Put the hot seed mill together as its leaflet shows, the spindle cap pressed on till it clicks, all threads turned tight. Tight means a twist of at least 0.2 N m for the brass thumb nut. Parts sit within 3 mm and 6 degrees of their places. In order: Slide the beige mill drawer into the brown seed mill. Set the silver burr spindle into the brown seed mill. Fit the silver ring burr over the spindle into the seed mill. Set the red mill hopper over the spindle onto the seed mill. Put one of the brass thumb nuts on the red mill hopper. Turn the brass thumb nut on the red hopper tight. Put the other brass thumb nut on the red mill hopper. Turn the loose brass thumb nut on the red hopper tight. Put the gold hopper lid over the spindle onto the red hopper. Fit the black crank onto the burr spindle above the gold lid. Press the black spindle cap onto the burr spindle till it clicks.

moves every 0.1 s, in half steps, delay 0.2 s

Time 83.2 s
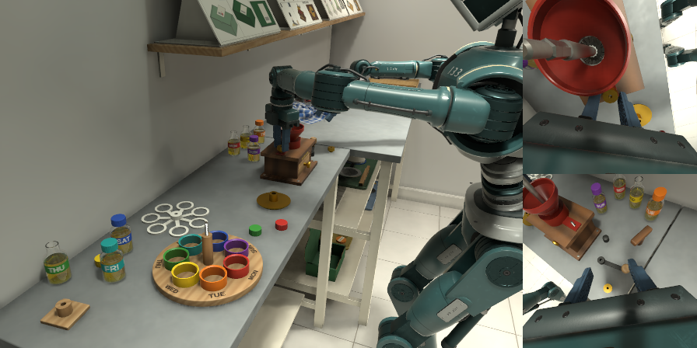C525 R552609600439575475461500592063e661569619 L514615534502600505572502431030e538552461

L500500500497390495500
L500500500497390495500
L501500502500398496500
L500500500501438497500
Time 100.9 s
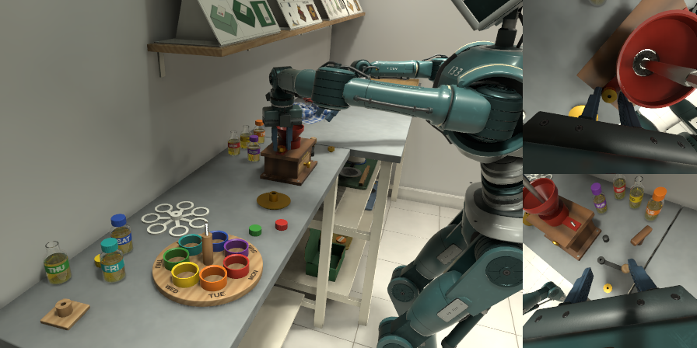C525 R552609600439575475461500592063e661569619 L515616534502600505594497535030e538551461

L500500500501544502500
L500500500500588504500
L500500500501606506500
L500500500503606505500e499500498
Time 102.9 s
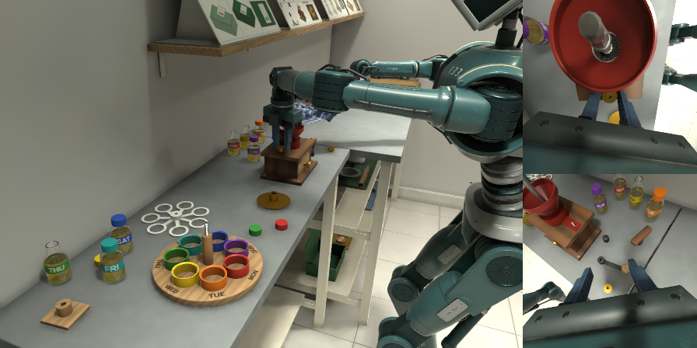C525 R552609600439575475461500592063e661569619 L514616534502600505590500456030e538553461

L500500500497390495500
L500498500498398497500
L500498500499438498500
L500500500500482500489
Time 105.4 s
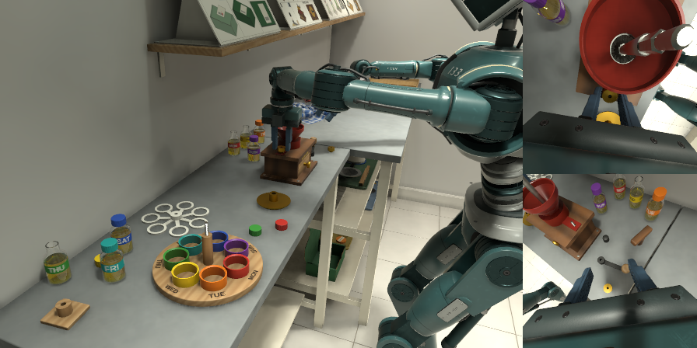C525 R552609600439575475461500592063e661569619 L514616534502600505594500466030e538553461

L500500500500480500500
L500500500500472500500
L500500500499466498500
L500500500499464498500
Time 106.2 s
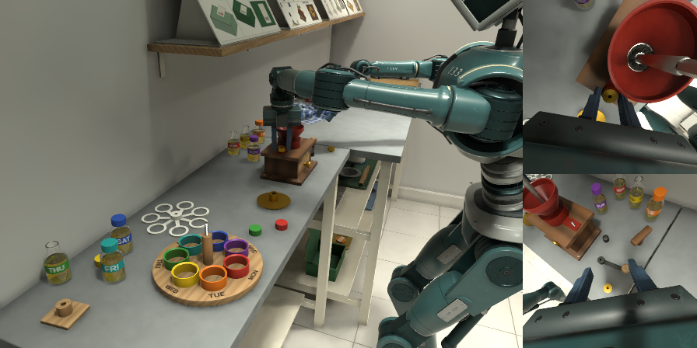C525 R552609600439575475461500592063e661569619 L514616534502600504600498507030e538552461

L500500500499464498500
L500500500499466498500
L500500500499472498500
L500500500500480500500
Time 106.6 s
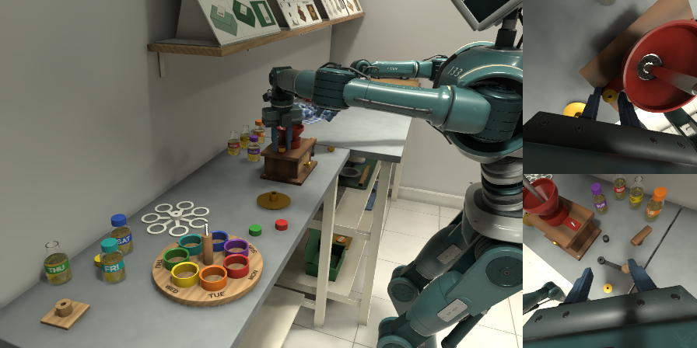C525 R552609600439575475461500592063e661569619 L514616534502600504594497534030e538552461

L500500500500488500500
L500500500500494500500
L500500500500508500489
L500500500501532502500
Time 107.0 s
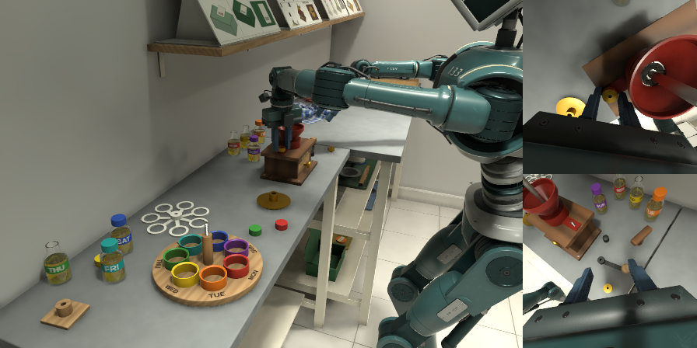C525 R552609600439575475461500592063e661569619 L514616534502600504590496544030e538552461

L500500500501550502500
L500500500501556502500
L500500500501550502492
L500500500501534502500
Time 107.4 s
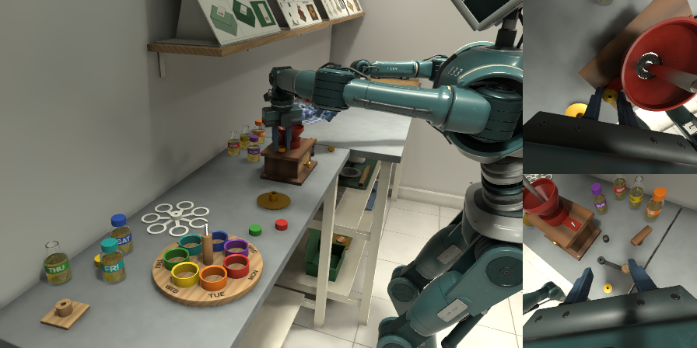C525 R552609600439575475461500592063e661569619 L514616534502600504599497514026e538552461

L500502500501524502500
L500502500500520500500
L500502500500518500500
L500500500500518500500
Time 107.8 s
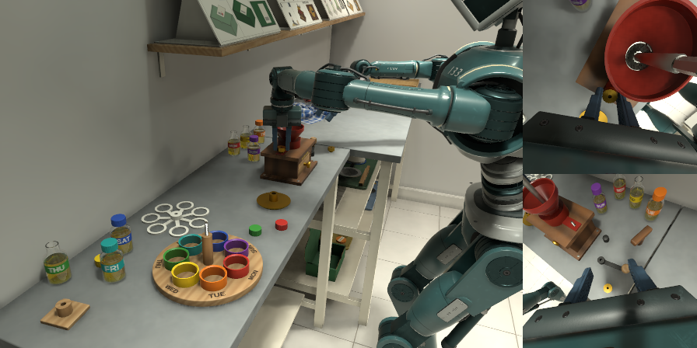C525 R552609600439575475461500592063e661569619 L514616534502600504600498493026e538553461

L500500500501526502500
L500500500501540502500
L500500500501550502504
L500500500501552502500
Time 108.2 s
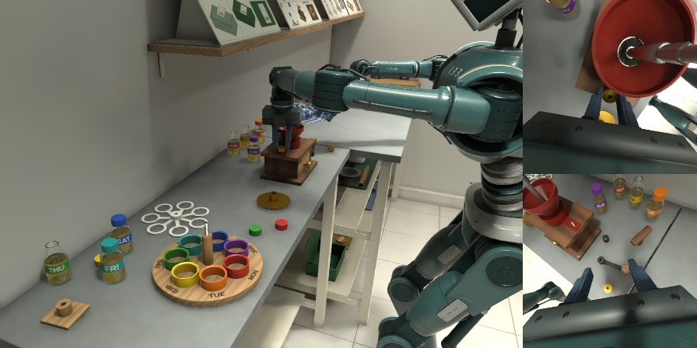C525 R552609600439575475461500592063e661569619 L514616534502600504596499471025e538553461

L500500500501556502500
L500500500500494500500
hold
hold
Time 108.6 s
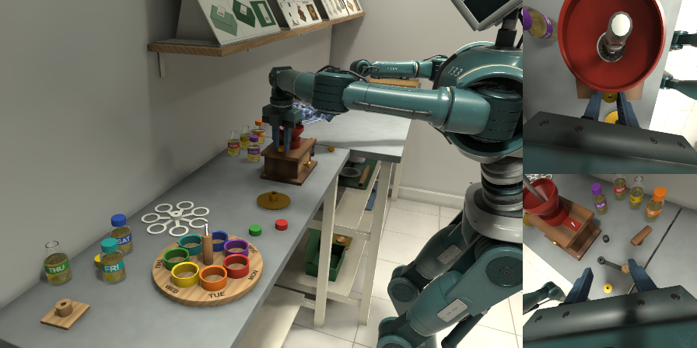C525 R552609600439575475461500592063e661569619 L514616534502600504587500452026e538554461

hold
hold
L500500500500500500510
L500500500500500500505
L500500500500498500500
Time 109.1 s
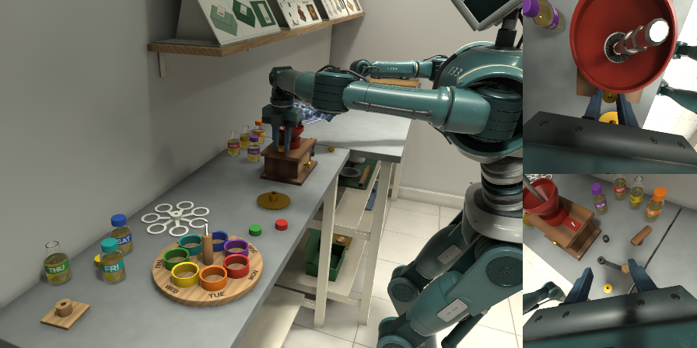C525 R552609600439575475461500592063e661569619 L514616534502600504590500457026e538554461

L500500500500492500500
L500500500500486500500
L500500500499478498500
L500500500499470498500
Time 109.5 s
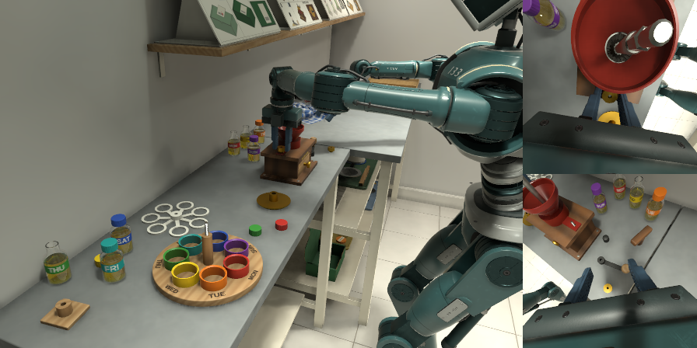C525 R552609600439575475461500592063e661569619 L514616534502600504592500460030e538553461

L500500500499466498500
L500500500499466498500
L500500500499466498500
L500500500501466497500
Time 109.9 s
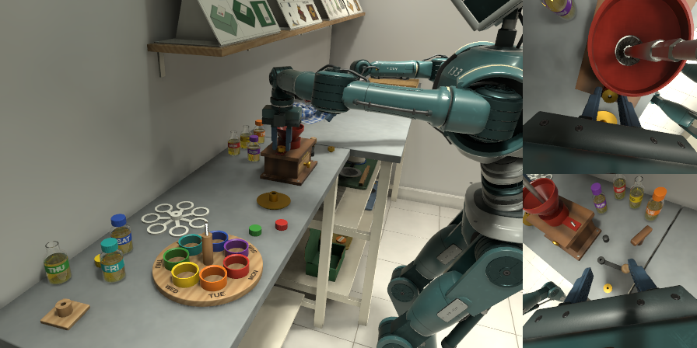C525 R552609600439575475461500592063e661569619 L514616534502600504598499482030e538553461

L500500500502466499500
L500502500500466500500
L500500500499466498500
L500500500499466498500
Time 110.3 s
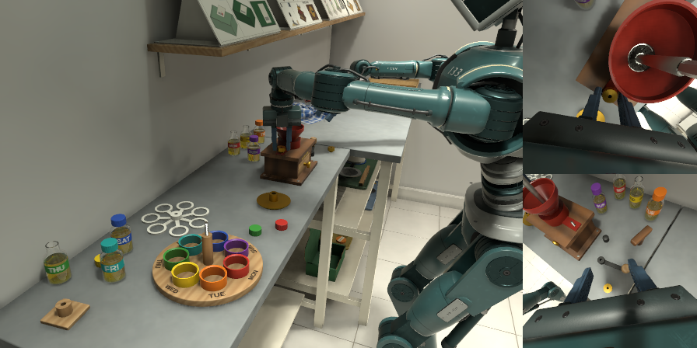C525 R552609600439575475461500592063e661569619 L514616534502600505600498508030e538553460

L500500500499466498500
L500500500499468498500
L500500500499476498500
L500500500500484500500
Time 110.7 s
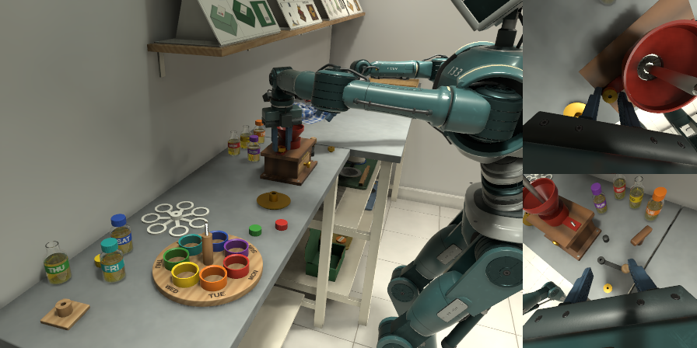C525 R552609600439575475461500592063e661569619 L514616534502600504594497534030e538553461

L500500500500492500500
L500500500500500500490
L500500500500520500500
L500500500501542502500
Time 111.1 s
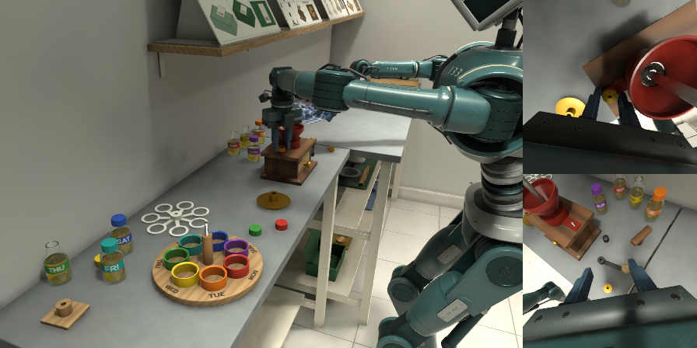C525 R552609600439575475461500592063e661569619 L514616534502600504590496544028e538553461

L500500500502554503500
L500500500502556503492
L500500500501544502500
L500500500500528500500
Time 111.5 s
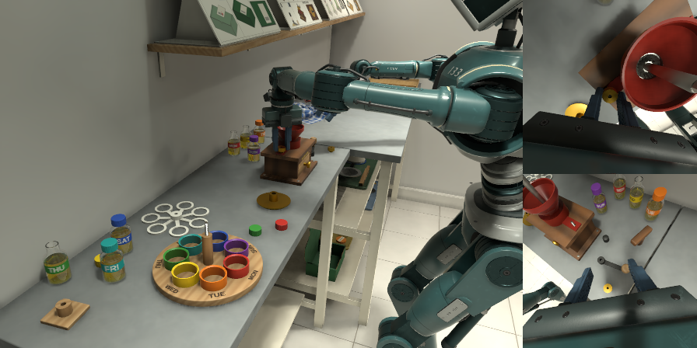C525 R552609600439575475461500592063e661569619 L514616534501600504599498515026e538553460

L500500500500520500500
L500500500500520500500
L500500500500520500500
L500500500501520502500
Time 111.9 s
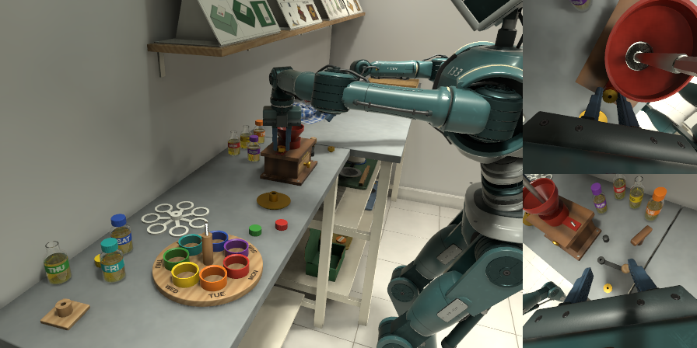C525 R552609600439575475461500592063e661569619 L514616534502600504600499493026e538554461

L500500500501532502500
L500500500501546502504
L500500500501552502500
L500500500501554502500
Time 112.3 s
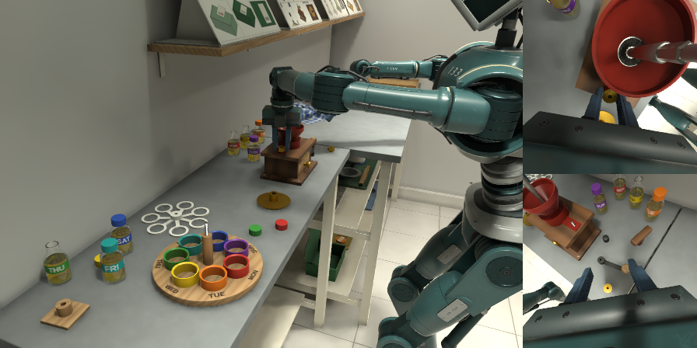C525 R552609600439575475461500592063e661569619 L514616534502600504596500471025e538554461

L500500500502556503500
L500500500502556503500
L500500500501544502500
L500500500499528503500
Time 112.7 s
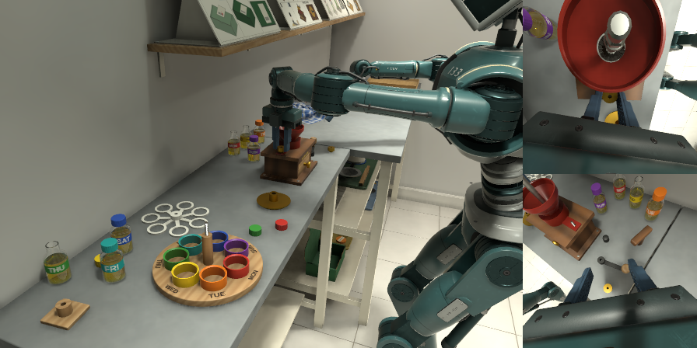C525 R552609600439575475461500592063e661569619 L514616534502600505577502437026e537555460

L500500500499520503500
L500500500501518502500
L500500500500518500500
L500500500500520500500
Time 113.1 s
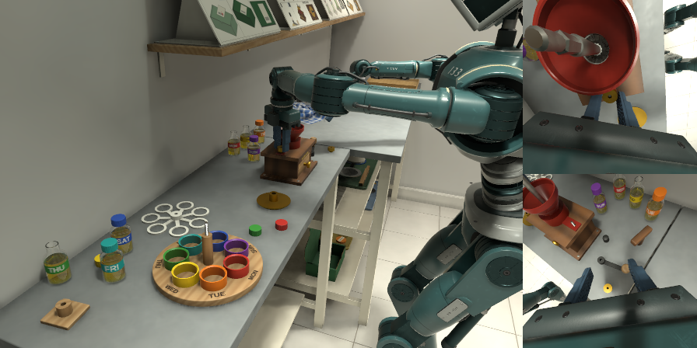C525 R552609600439575475461500592063e661569619 L514616534502600504562502421026e537555460

L500500500501532502500
L500500500502542503500
L500500500501532502500
L500500500500512500510
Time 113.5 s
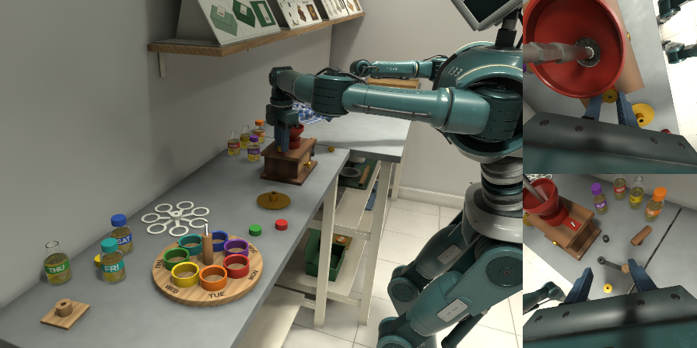C525 R552609600439575475461500592063e661569619 L514616534502600504544503410025e537555461

L501500502500490500505
L500500500500474500500
L500500500500466500500
L500500500501464497500
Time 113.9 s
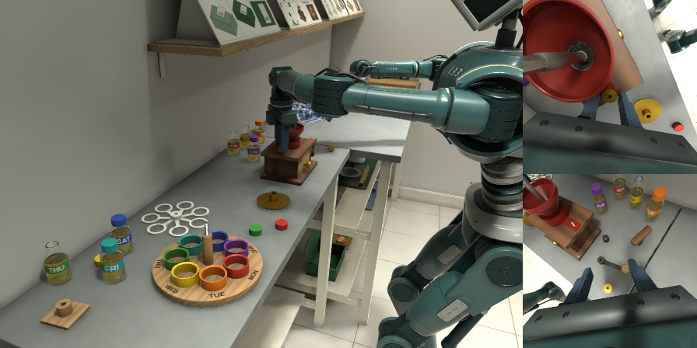C525 R552609600439575475461500592063e661569619 L514616534502600504542503409030e537555461

L500500500501464497500
L500502500499460498500e501492502
L500500500498436497500
L500498500497408495500
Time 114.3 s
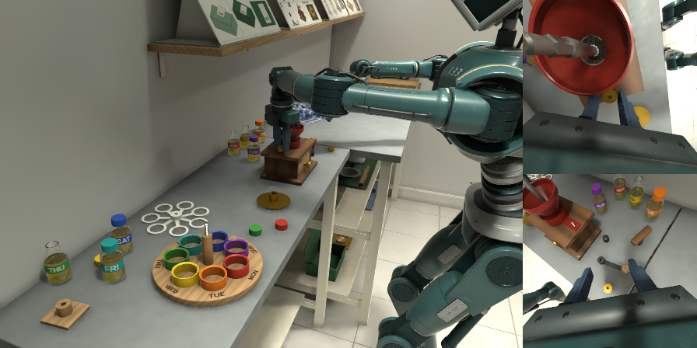C525 R552609600439575475461500592063e661569619 L514616534502600505565502424030e537554460

L500500500497394495500
L500502500498392497500
L500500500500390496500
L500500500499394494500
